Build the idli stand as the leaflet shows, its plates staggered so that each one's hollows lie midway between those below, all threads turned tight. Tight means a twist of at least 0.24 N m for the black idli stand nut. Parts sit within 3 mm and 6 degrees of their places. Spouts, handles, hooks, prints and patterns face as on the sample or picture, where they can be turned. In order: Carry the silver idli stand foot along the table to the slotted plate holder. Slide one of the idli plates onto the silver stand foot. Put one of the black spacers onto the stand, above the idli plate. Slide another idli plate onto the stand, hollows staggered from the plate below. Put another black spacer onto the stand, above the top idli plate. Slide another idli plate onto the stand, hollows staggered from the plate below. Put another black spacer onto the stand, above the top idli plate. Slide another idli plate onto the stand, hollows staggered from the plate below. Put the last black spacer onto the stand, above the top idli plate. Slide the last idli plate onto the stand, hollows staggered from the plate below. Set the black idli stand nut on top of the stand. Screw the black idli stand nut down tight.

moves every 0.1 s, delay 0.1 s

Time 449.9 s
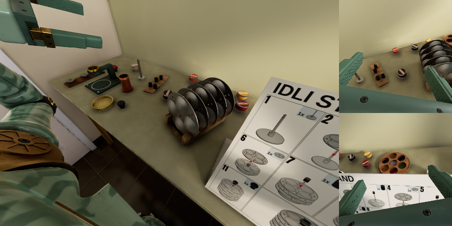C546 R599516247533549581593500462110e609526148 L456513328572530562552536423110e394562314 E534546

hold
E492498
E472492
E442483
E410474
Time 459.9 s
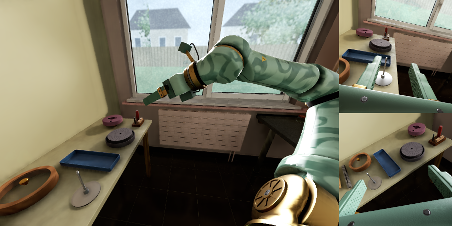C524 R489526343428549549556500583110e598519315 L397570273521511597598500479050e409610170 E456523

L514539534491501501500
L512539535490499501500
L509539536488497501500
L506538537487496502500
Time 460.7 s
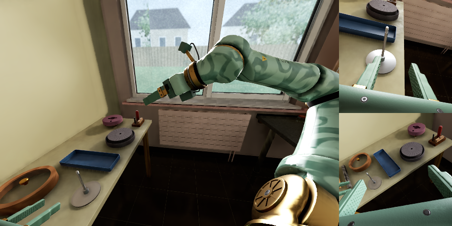C524 R489526343428549549556500583110e598519315 L407603306516544589599498483050e411612193 E456523

L495524533489494503500e493484533
L496516524493496502500e490484521
L496508514e491489511
L497503506e495494504
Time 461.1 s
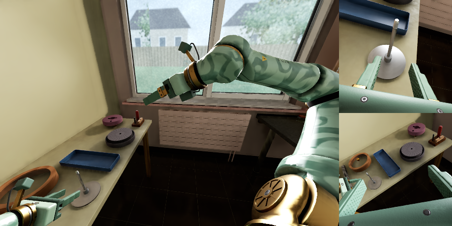C524 R489526343428549549556500583110e598519315 L406614320508558581600500490050e408606208 E456523

hold
hold
hold
hold
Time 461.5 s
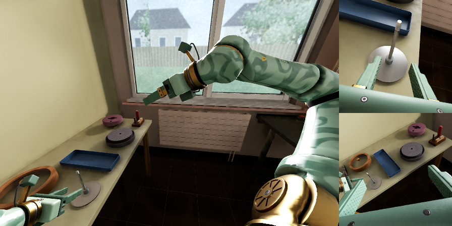C524 R489526343428549548556500583110e598519315 L405615322507559581600500491050e407604209 E456523

L500499500
hold
L500498500
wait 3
L499502503500499500497
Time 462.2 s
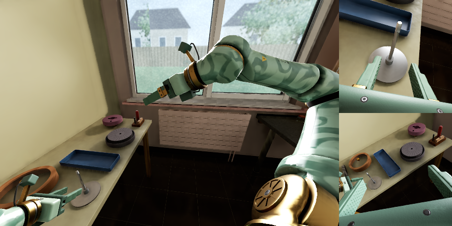C524 R489526343428549548556500583110e598519315 L405615322507559581600500491050e407604209 E456523

L498504509
L497507517500500501490
L497510522500500501482
L498510524
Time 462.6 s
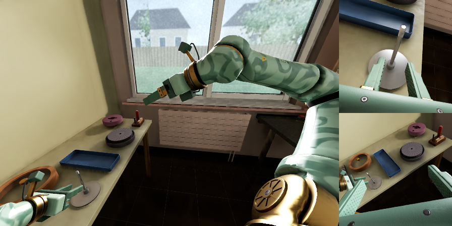C524 R489526343428549549556500583110e598519315 L404618328506559580600500492029e408603213 E456523

L500508522500500500497
L500505517
L501503511
L500501506
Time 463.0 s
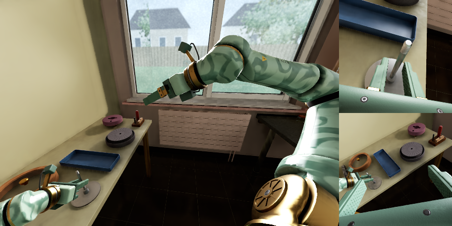C524 R489526343428549549556500583110e598519315 L404621337506559580600500492026e411601221 E456523

hold
Le497498500
L500500500500500500474
hold
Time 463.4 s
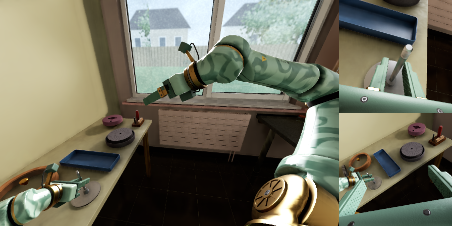C524 R489526343428549548556500583110e598519315 L404621338506559580600501492026e412600223 E456523

hold
hold
L500498500
L500493500
L500485500
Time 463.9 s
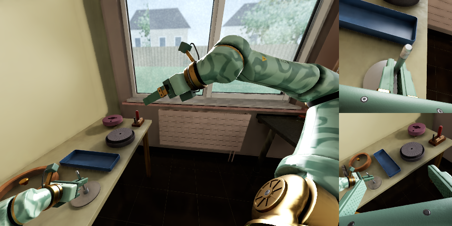C524 R489526343428549548556500583110e598519315 L404621338507559580600500492008e411600223 E456523

L501470500e486487500
L501458498e481482500
L500452496501499500500e482480500
L500449495e479475499
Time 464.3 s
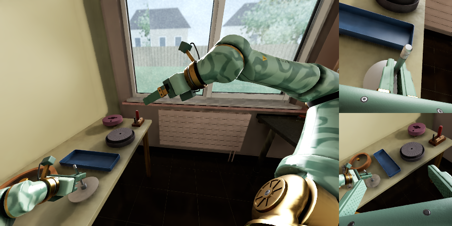C524 R489526343428549548556500583110e598519315 L404611338506560580600500492008e407594223 E456523

L501447493501499501500e479473499
L501446491501498501500e482473499
L501445490501498500500e481468499
L501445490501498500500e482466499
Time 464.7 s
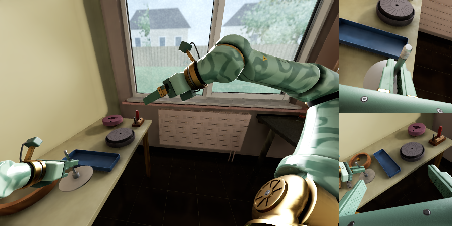C524 R489526343428549548556500583110e598519315 L404590335504560580600501494008e398583223 E456524

L500446488501497500500e486469499
L501447485501497500500
L501447482502497500500
L502448480502497500500
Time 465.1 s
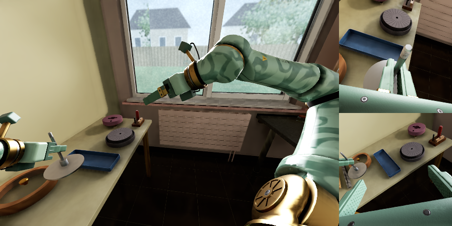C524 R489526343428549548556500583110e598519315 L404570331501560580600501498008e392569223 E456523

L501449478501496500500
L501450475501496500500
L502452472501495500500
L502454471501495500500
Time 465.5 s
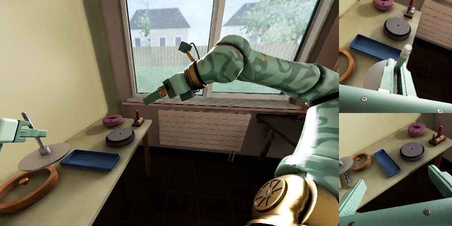C524 R489526343428549548556500583110e598519315 L405547320496560580600501504008e387556220 E456523

L501457472501495500500
L501462474501496500500
L501472481501497500500
L501481488
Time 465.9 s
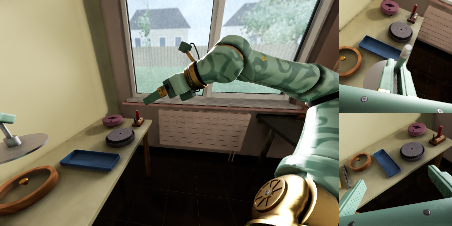C524 R489526343428549548556500583110e598519315 L405531310491560580599501511008e385543216 E456523

L500490494
L500495498
hold
hold
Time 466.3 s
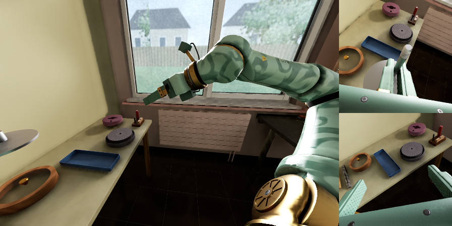C524 R489526343428549548556500583110e598519315 L405525306490560580599501513008e384540214 E456523

hold
L501497499501500500500
Le501504503 E506501
L501498498 E523502
E548505
E578508
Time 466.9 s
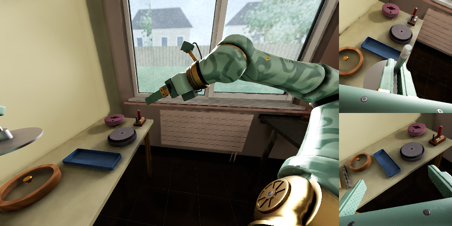C524 R492526343429549551558500581110e600519312 L408525309492559580600500510008e384542218 E458524

E606511
E630514
E648516
E660517
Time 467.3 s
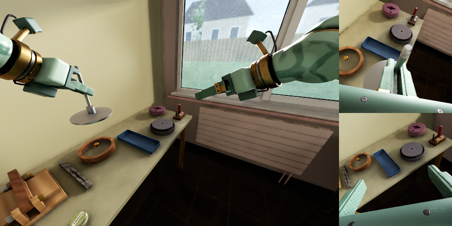C526 R531525339450549571582500558110e623518274 L439525334519559578597500476008e388541256 E477526

E665517
E662517
E652516
E636514
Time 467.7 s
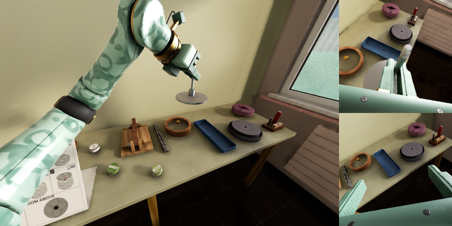C530 R600523283515549586599500483110e619516172 L532523345569559542552500414008e441539326 E522530

E614512
E586509
E555506
hold
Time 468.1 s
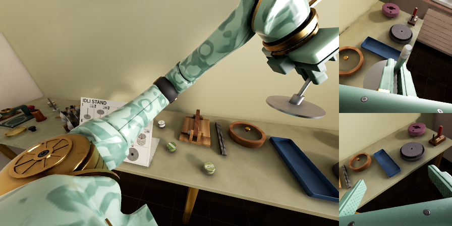C534 R614522223557549566576500435110e573515118 L587521311581559501501500400008e500538342 E553534

hold
hold
hold
hold
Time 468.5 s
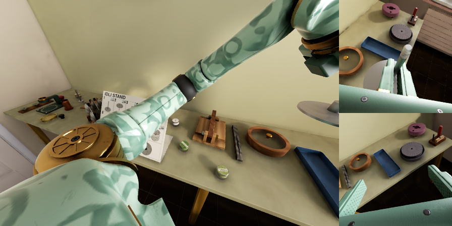C534 R613522212563549560569500428110e562515112 L595521302580559493491500400008e511537342 E558534

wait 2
B500502501
B499506503
B498512507
B497519510
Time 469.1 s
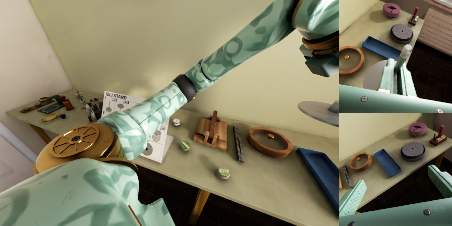C534 R613522212563549560569500428110e562515112 L595521302580559493491500400008e511537342 E559534

B496525513
B495530516
B494535519
B493540522
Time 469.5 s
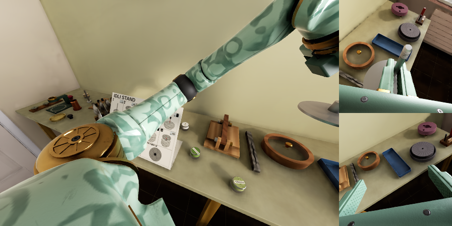C534 R613522212563549560569500428110e562515112 L595521302580559493491500400008e511537342 E559534

B492545524
B491548526
B490551528
B490553529
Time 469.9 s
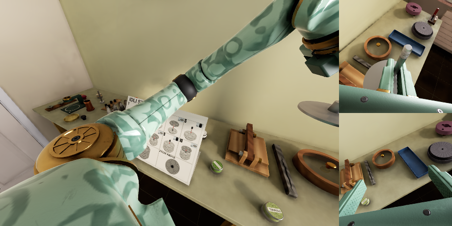C534 R613522212563549560569500428110e563515108 L595521302580559493491500400008e514537339 E559534

B490555530
B490556531
B489557531
B489557531
